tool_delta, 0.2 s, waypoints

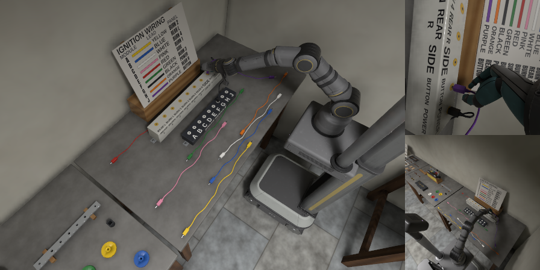R 34 893 957, 5 70 71, -99 -4 11, 9, tips 13 24 104, 13 54 105, 6 37 56. Base. Camera 1873, 1 85 52, 100 -1 0

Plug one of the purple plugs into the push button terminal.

R500500500500500500501t500500500m500500503 B500500500
